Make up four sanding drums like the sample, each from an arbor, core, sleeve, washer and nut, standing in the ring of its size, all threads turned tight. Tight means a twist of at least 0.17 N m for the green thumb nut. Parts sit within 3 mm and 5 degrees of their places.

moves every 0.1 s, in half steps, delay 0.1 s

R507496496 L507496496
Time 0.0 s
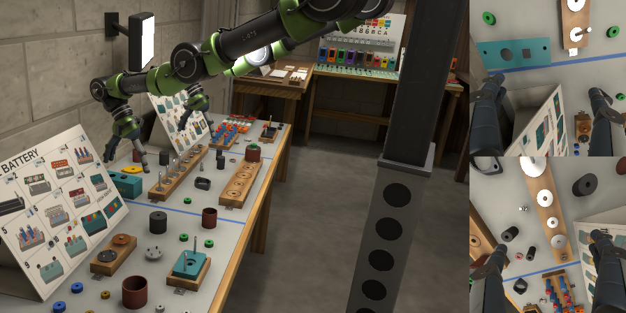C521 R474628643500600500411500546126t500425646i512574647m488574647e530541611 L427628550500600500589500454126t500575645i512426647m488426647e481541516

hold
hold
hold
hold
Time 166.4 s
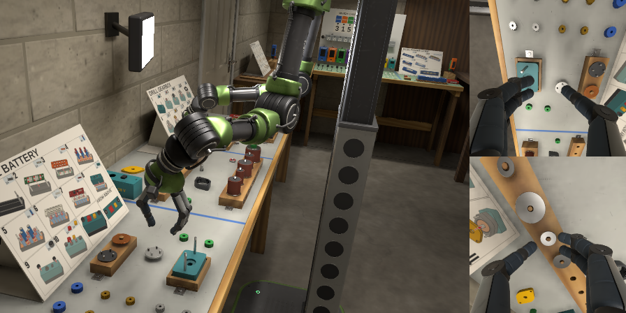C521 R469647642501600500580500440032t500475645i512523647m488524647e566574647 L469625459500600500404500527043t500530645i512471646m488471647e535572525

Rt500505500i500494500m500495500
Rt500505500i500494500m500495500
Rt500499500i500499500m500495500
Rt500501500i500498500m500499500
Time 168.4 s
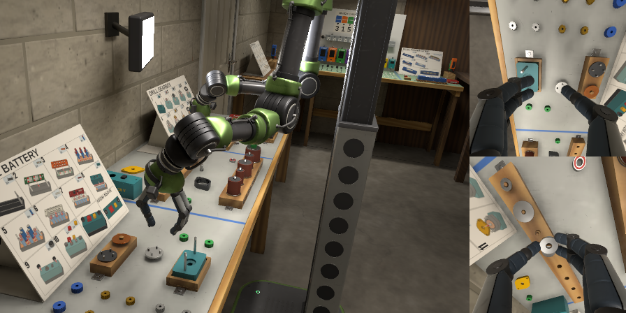C521 R481630638500600500580501440021t500481645i512519647m488519646e579574650 L469625459501600501404500527043t500530645i512471646m488471647e535572525

R643484455
R645494453
R645500453
R643502455
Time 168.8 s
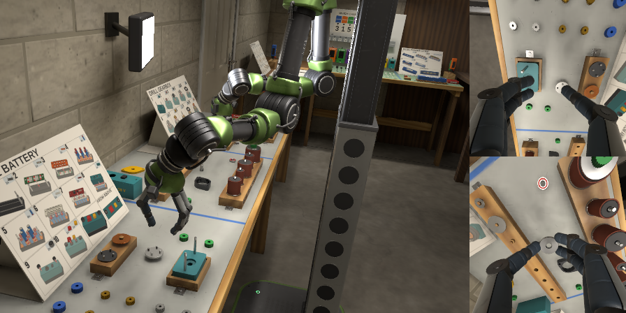C521 R499628631499600500580501440021t500481645i512519647m488519646e591573656 L469625459500600501404500527043t500530645i512471646m488471647e535572525

R639510456
R627520461
R598532470
R571538481
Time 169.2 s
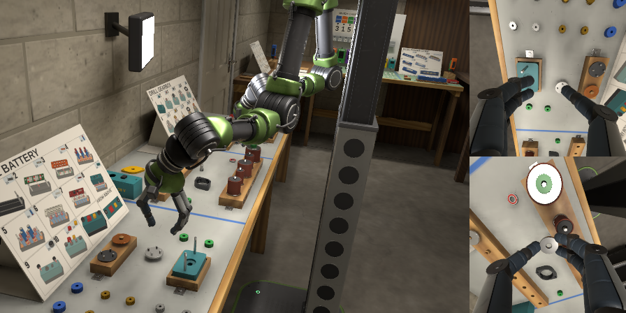C521 R522630624499600501580501440021t500481645i512519647m488519646e600568672 L469625459500600500404500527043t500530645i512471646m488471647e535572525

R540532489
hold
hold
hold
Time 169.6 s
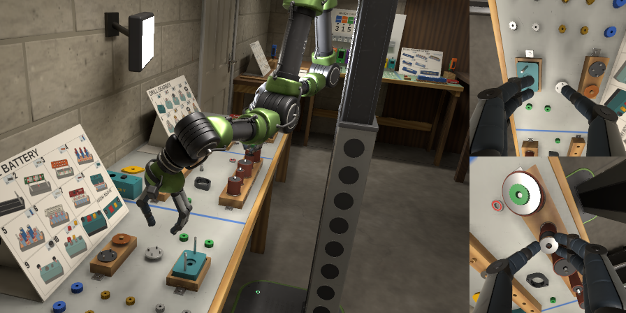C521 R527634623500600500580500440021t500481645i512519647m488519646e599567675 L469625459500600500404500527043t500530645i512471646m488471647e535572525

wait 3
R501500502
hold
hold
R500504503
R498508501
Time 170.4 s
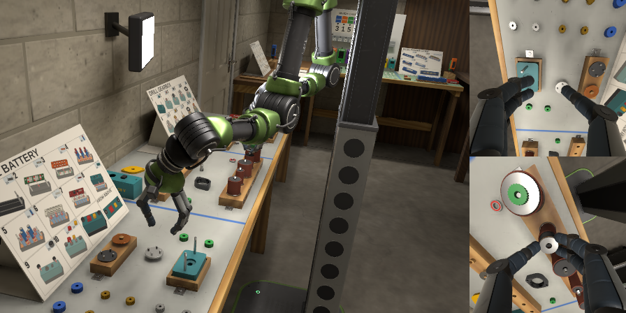C521 R527634623500600500580500440021t500481645i512519647m488519646e599567675 L469625459500600500404500527043t500530645i512471646m488471647e535572525

R498512501498500501500
R498514501
R501514502t500509497i500489496m500491497
R501514502
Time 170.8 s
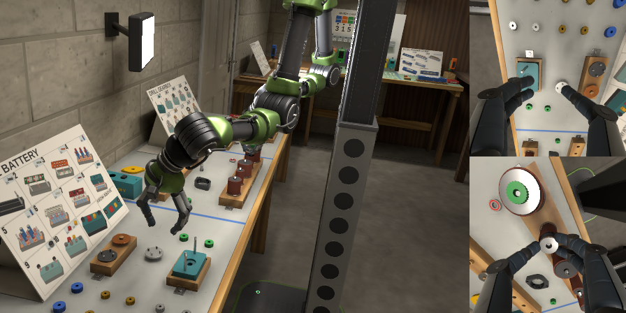C521 R526636623500600500580500440021t500481645i512519647m488519646e599567674 L469625459500600500404500527043t500530645i512471646m488471647e535572525

hold
R501506502
hold
hold
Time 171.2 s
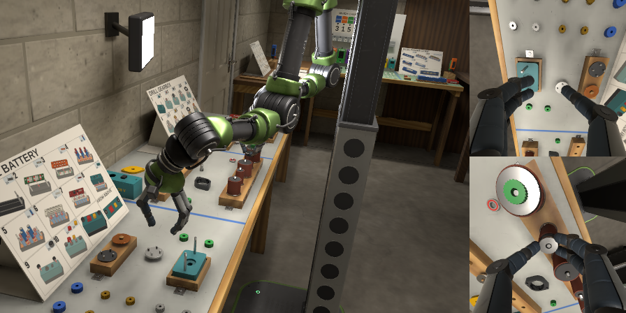C521 R526637623500600499580500440021t500480645i512518646m488518646e599568674 L469625459500600500404500527043t500530645i512471646m488471647e535572525

Rt500508498i500493498m500494498
R501500502t500503499i500498499m500498499
Rt500499500i500501500m500501500
Rt500498500i500502500m500502500
Rt500497500i500503500m500503500
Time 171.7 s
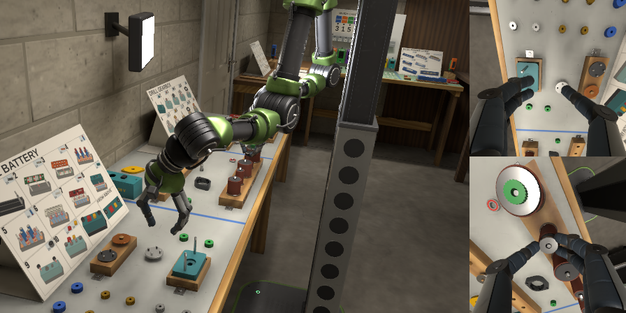C521 R526637623500600499580500440023t500479645i512519646m488519646e599568674 L469625459500600500404500527043t500530645i512471646m488471647e535572525

Rt500496500i500504500m500504500
Rt500496500i500507500m500506500
Rt500497500m500504500
R501496502t500496500m500504500
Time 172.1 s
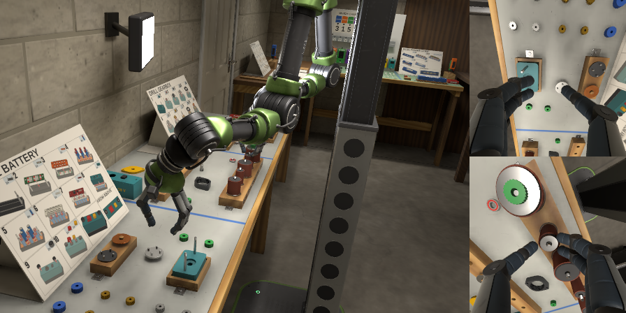C521 R526637623500600499580500440031t500475645i512523646m488523646e599568674 L469625459500600500404500527043t500530645i512471646m488471647e535572525

R498474504t500489500i500510500m500511500
R489452509t500488500i500511500m500512500
R461444529m500509500
R427448547
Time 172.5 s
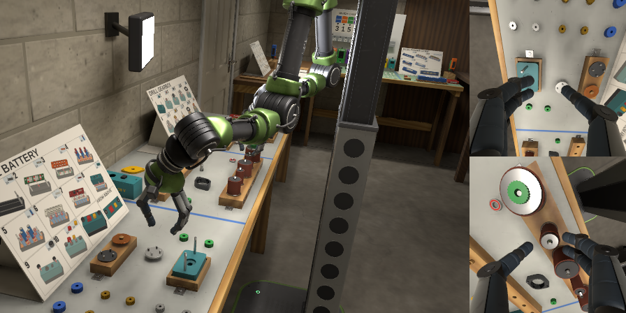C521 R526635623500600499580500440050t500466645i512533646m488533647e600567674 L469625459500600500404500527043t500530645i512471646m488471647e535572525

R398464568
R380478578
R372490585
R368496589
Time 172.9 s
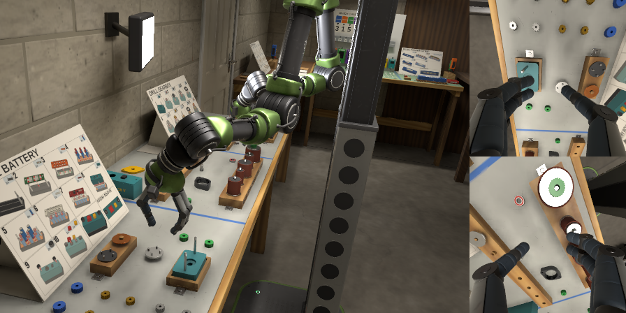C521 R513628631500600499580499440058t500462645i512537646m488537647e601569664 L469625459500600500404500527043t500530645i512471646m488471647e535572525

R369498590
R369500590
R374502586
R382506581501502502500
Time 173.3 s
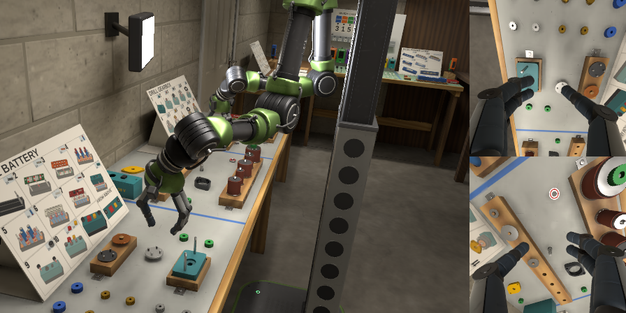C521 R490628645501600499580499440058t500462645i512537646m488537647e587573651 L469625459500600500404500527043t500530645i512471646m488471647e535572525

R403514566
R429520549
R460518530
hold
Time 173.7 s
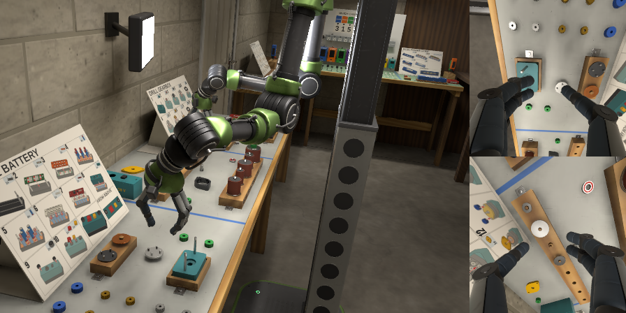C521 R476630654501600499580499440058t500462645i512537646m488537647e576574649 L469625459501600500404500527043t500530645i512471646m488471647e535572525

R495504507
hold
hold
hold
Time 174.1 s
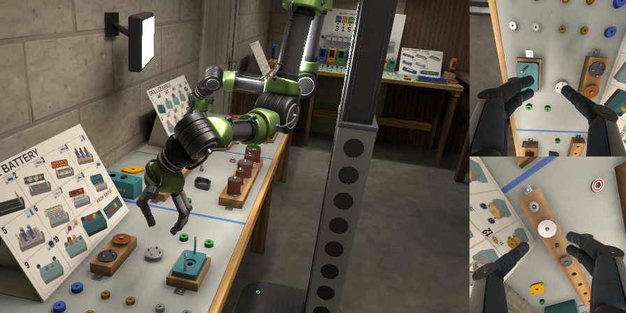C521 R473631656500600499580500439058t500462645i512537646m488537647e574574649 L469625459500600500404500527043t500530645i512471646m488471647e535572525

hold
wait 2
R503528503
R503556503
R503586503
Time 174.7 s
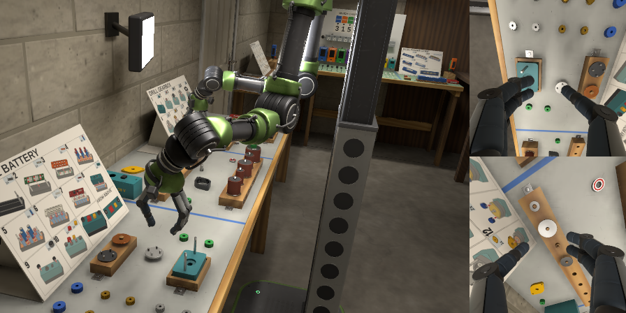C521 R473633656500600500580500440058t500462645i512537646m488537647e573574649 L469625459500600500404500527043t500530645i512471646m488471647e535572525

R501598502501500502500t500504500i500496500m500496500
R501592502t500505500i500495500m500495500
R501576502t500505500m500495500
R503548500t500505500i500495500m500495500
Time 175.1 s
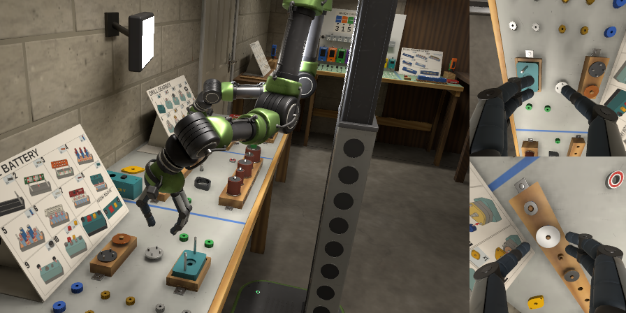C521 R473645656500600500580500439053t500464645i512535646m488534647e572574649 L469625459500600500404500527043t500530645i512471646m488471647e535572525

Rt500505500i500495500m500495500
Rt500505500i500495500m500495500
Rt500505500i500495500m500495500
Rt500499500i500501500m500495500
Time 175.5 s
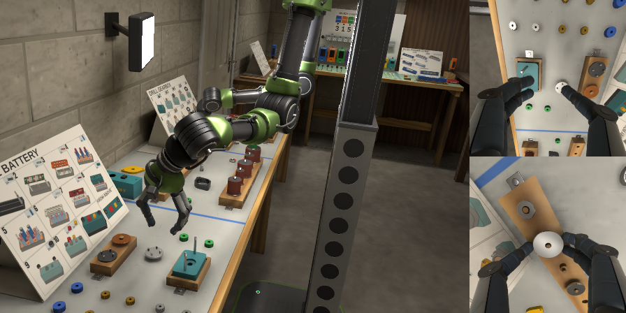C521 R473651656500600500580500439042t500470646i512530647m488529647e571574649 L469625459500600500404500527043t500530645i512471646m488471647e535572525

Rt500502500i500499500m500499500
Rt500507498i500496499m500496499
Rt500512497i500492498m500493498
Rt500512497i500491498m500491498
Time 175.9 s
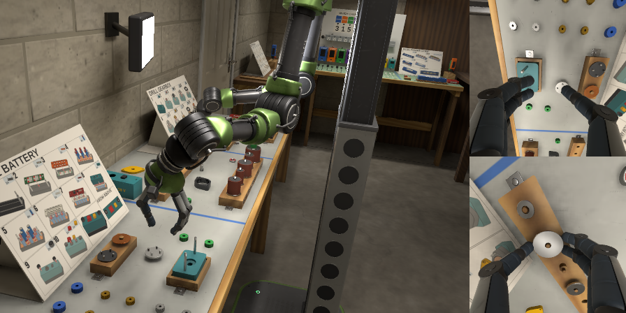C521 R473651656500600500580500440042t500470646i512530647m488528647e571574649 L469625459500600500404500527043t500530645i512471646m488471647e535572525

Ri500490498
hold
R503492503
R503480503
R504460502
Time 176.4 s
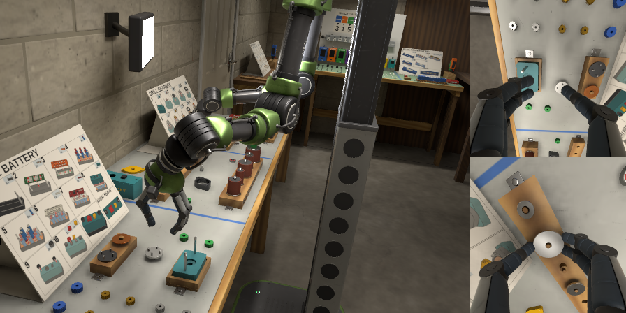C521 R473651656500600500580500439040t500472645i512529646m488528646e571574649 L469625459500600500404500527043t500530645i512471646m488471647e535572525

R504440499
R512414489
R523396477
R546398455
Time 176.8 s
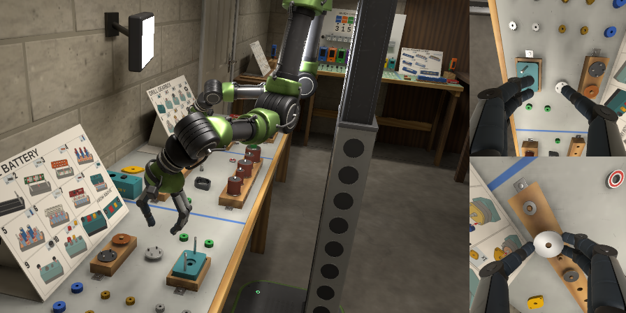C521 R473642656499600500580501439040t500472645i512529646m488528646e573574649 L469625459500600500404500527043t500530645i512471646m488471647e535572525

R566412432
R585440412
R595466399
R602486392
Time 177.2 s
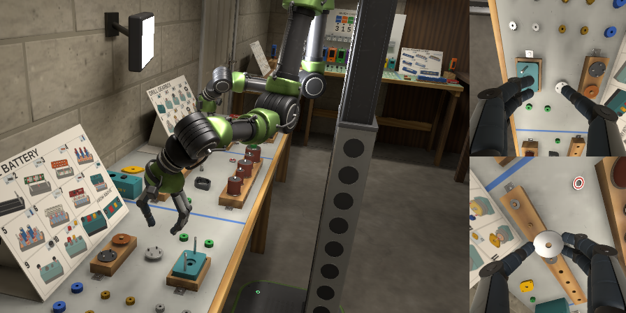C521 R483629645499600501580501439040t500472645i512529646m488528646e581574650 L469625459500600500404500527043t500530645i512471646m488471647e535572525

R604496391
R605500390
R605500390
R605500390
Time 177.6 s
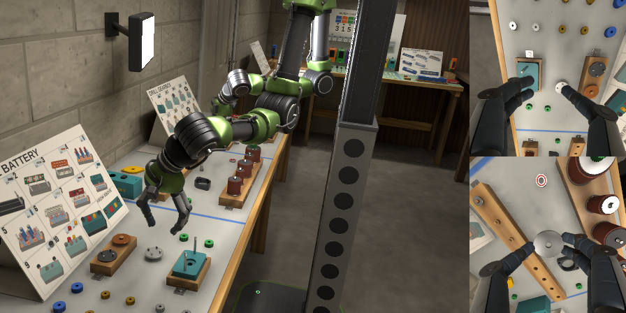C521 R498628628499600501580501439040t500472645i512529646m488528646e590573656 L469625459500600500404500527043t500530645i512471646m488471647e535572525

R604504391
R599510395
R590520403
R572532424
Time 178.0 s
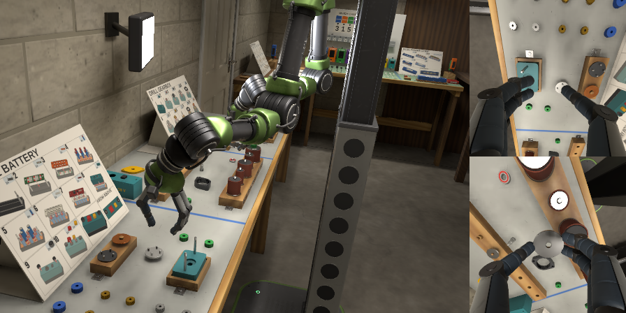C521 R516629610499600501580501439040t500472645i512529646m488528646e588572663 L469625459500600500404500527043t500530645i512471646m488471647e535572525

R552538447
R530532471
hold
hold
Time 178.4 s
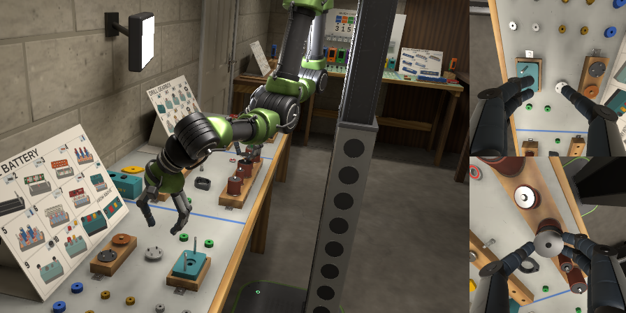C521 R522634603499600500580501439040t500472645i512529646m488528646e585573663 L469625459500600500404500527043t500530645i512471646m488471647e535572525

hold
R503502500
hold
hold
hold
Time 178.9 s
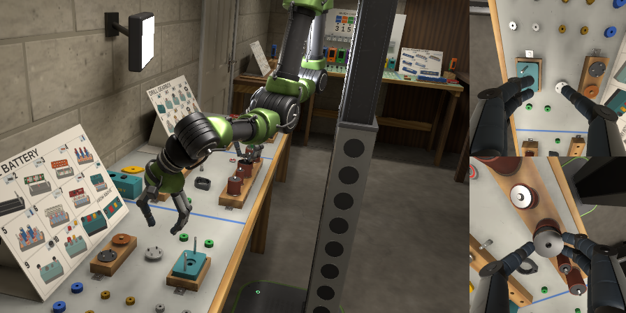C521 R522634603500600500580501439040t500472645i512529646m488528646e585573663 L469625459500600500404500527043t500530645i512471646m488471647e535572525

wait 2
R500502503
R497504503499500498500
R497508503
R498512501
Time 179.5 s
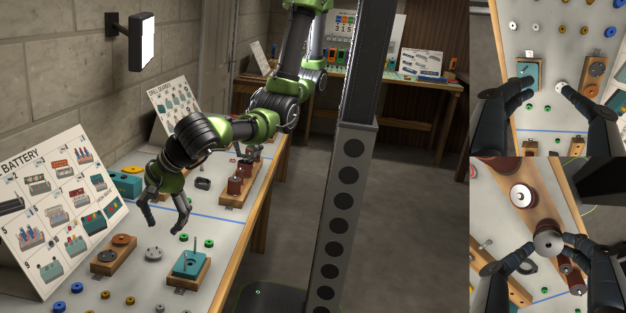C521 R521635603500600500580500439040t500472645i512529646m488528646e585573663 L469625459500600500404500527043t500530645i512471646m488471647e535572525

R501514502
R503514500
hold
hold
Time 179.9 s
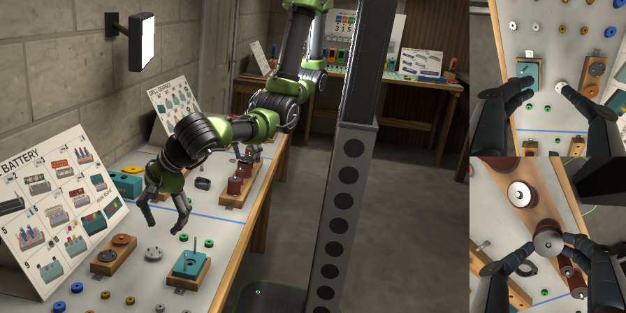C521 R521637603500600500580500439040t500472645i512529646m488528646e585573663 L469625459500600500404500527043t500530645i512471646m488471647e535572525

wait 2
Rt500508499i500493499m500493499
R501498502500498500500t500503500i500498500m500498500
Rt500499500i500501500m500501500
Rt500498500i500502500m500502500
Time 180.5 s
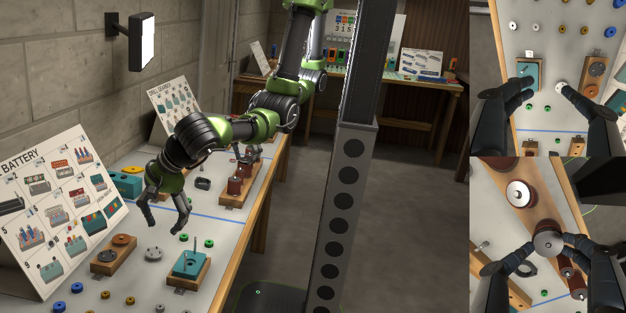C521 R521637603500600500580500440041t500471646i512530647m488528647e585573663 L469625459500600500404500527043t500530645i512471646m488471647e535572525

Rt500497500i500503500m500503500
Rt500496500i500504500m500504500
Rt500495500m500505500
Rt500496500
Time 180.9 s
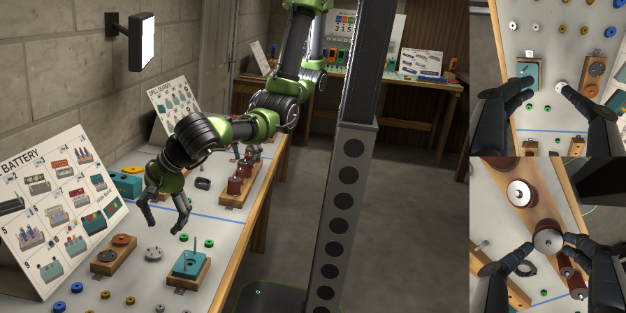C521 R521637603500600500580500440047t500468646i512533647m488531647e585573663 L469625459500600500404500527043t500530645i512471646m488471647e535572525

R503498503t500501500i500498500m500499500
R500482503t500502500m500498500 L516498491500494500500
R495458507 L534498473500486500500
R469446516i500499500 L562498449500478500500
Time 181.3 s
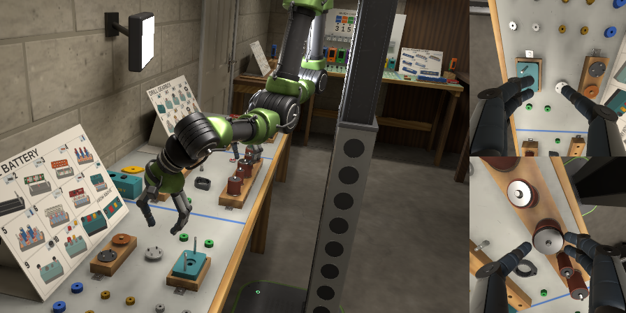C521 R521637603500600500580500440050t500466646i512533647m488533647e585573663 L469625459500600501404500527043t500530645i512471646m488471647e535572525

R437446531 L584496429500474500500
R402460546 L601496415498472501500
R380474554 L610496404498470501500
R367486560 L615498400498470501500
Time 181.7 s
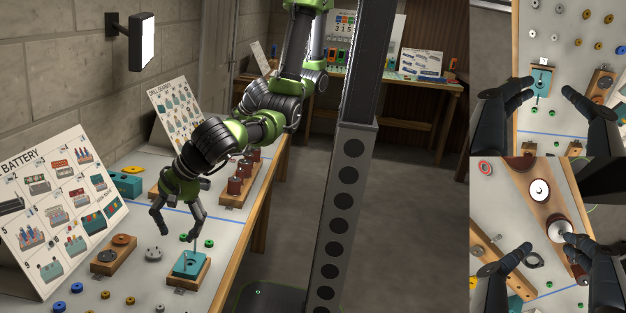C521 R514629606501600499580499440048t500467646i512532647m488532647e585573660 L480624450500600501401500515043t500530645i512471646m488471647e537572523

R362494564 L616498399499470498500
R361498566 L613498401499472498500
R361500566 L608496408499472498500
R365502564 L595496420499472498500
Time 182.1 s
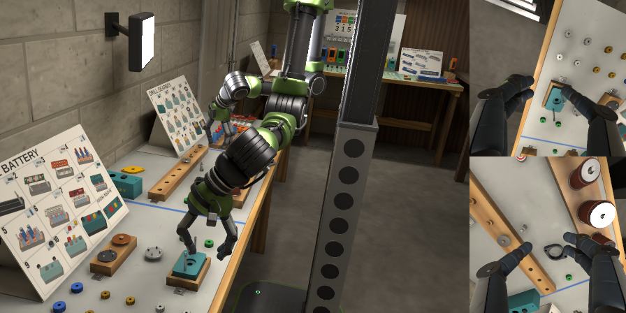C521 R493628615501600499580498440048t500467646i512532647m488532647e579574651 L497625434500600501400500499043t500530645i512471646m488471647e540570517

R371504559 L578496437499470498500
R392512552 L553498457499476498500
R415520540 L530498477
R447520528
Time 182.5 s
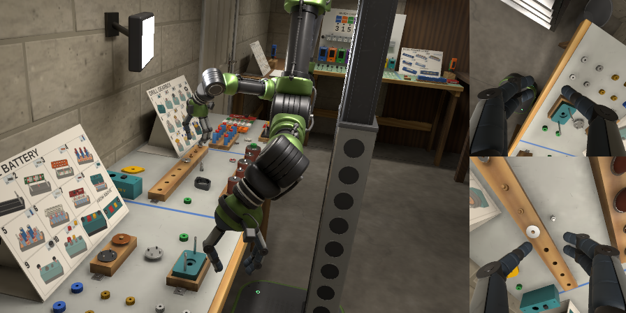C521 R473628624501600499580499440048t500467646i512532647m488532647e567574646 L510624423500600500401500484043t500530645i512471646m488471647e542569511

hold
hold
L504498502
R501500502
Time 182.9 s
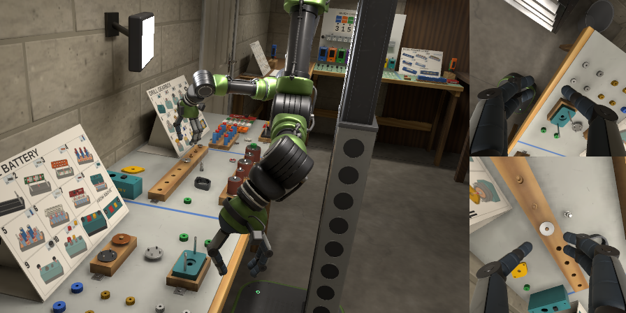C521 R466631627501600500580499440048t500467646i512532647m488532647e562573644 L511624422500600500402500482043t500530645i512471646m488471647e543568510

hold
hold
hold
hold
L504496502
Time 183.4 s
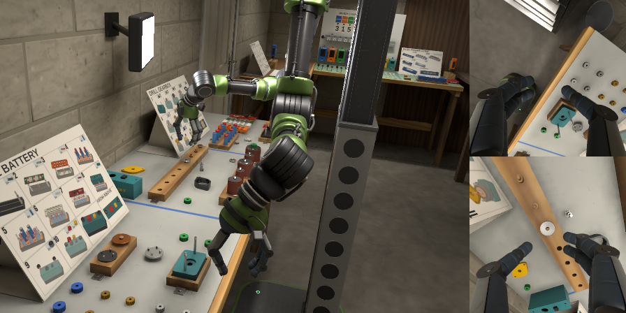C521 R466631627500600500580500440048t500467646i512532647m488532647e561573644 L511624422500600500402500482043t500530645i512471646m488471647e543568510

hold
hold
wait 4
R503526503
R503554503501502502500
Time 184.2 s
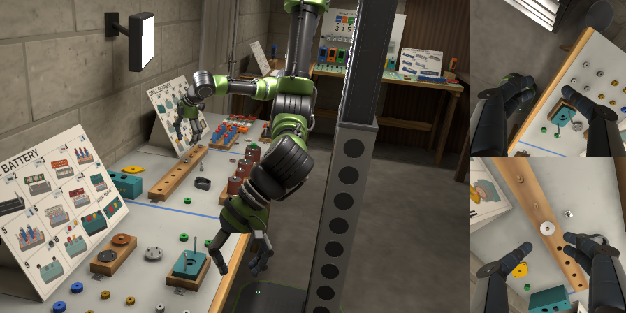C521 R466631627500600500580500440048t500467646i512532647m488532647e561573644 L512624422500600500402500482043t500530645i512471646m488471647e543569510

R503584503
R503598503t500504500i500496500m500495500
R503592503t500505500i500495500
R504576502t500505500i500495500m500495500
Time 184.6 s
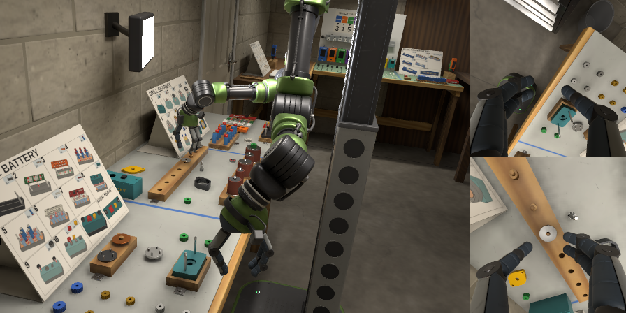C521 R466641627500600500580500439047t500468646i512532647m488531647e560573644 L512624422500600500402500482043t500530645i512471646m488471647e543569510

R503548500t500505500i500495500m500495500
Rt500505500i500495500m500495500
Rt500505500i500495500m500495500
Rt500502500i500495500m500495500
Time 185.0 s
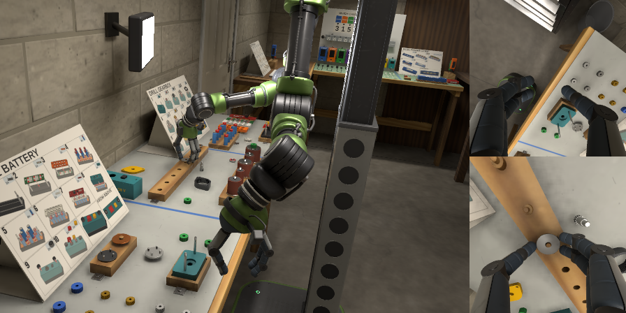C521 R466651627500600500580500439034t500474646i512525647m488525647e559572643 L512624422500600500402500482043t500530645i512471646m488471647e543569510

Ri500499500m500499500
Rt500506498i500496499m500496499
Rt500510497i500494498m500494498
Rt500512496i500491497m500492497
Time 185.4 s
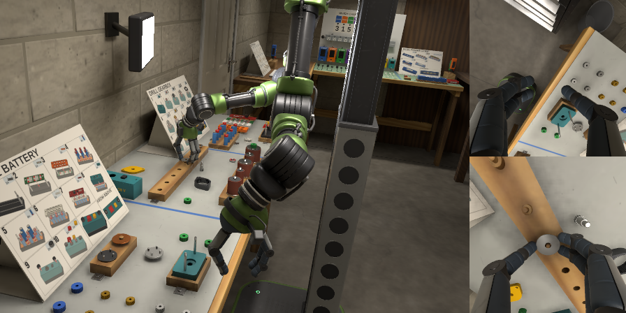C521 R466651627500600500580500439031t500475646i512524647m488523647e559572643 L512624422500600500402500482043t500530645i512471646m488471647e543568510

hold
Rt500511497m500491498
hold
R501492502
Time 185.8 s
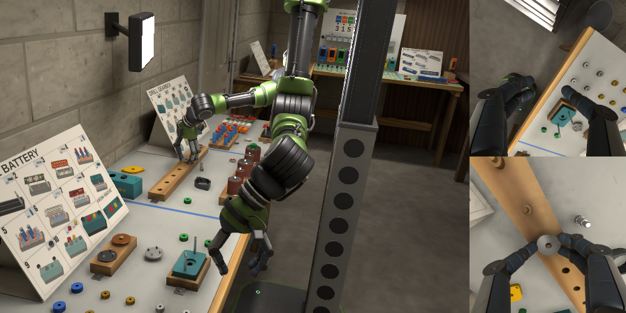C521 R466651627500600500580500439029t500477645i512524646m488522647e559572643 L512624422500600500402500482043t500530645i512471646m488471647e543569510

R503480503
R501462502
R504446499
R509422492
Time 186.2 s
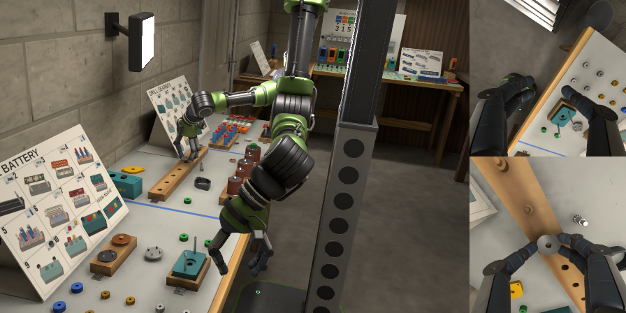C521 R466647627500600500580500439029t500477645i512524646m488522647e560573644 L512624422500600500402500482043t500530645i512471646m488471647e543569510

R518404481
R533400458
R550408435
R567434412
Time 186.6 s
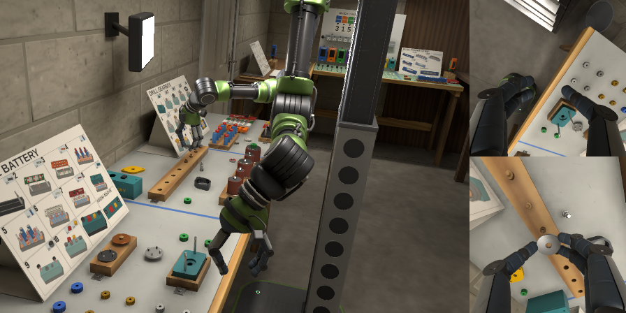C521 R468635623499600500580501439029t500477645i512524646m488522647e563573644 L512624422500600500402500482043t500530645i512471646m488471647e543568510

R578460398
R584480390
R586490385
R587498384
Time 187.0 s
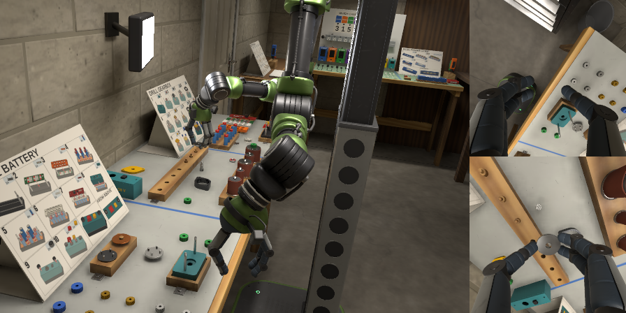C521 R481628606499600501580501439029t500477645i512524646m488522647e567574644 L512624422500600500402500482043t500530645i512471646m488471647e543569510

R589500386
R589500386
R587500384
R587502384
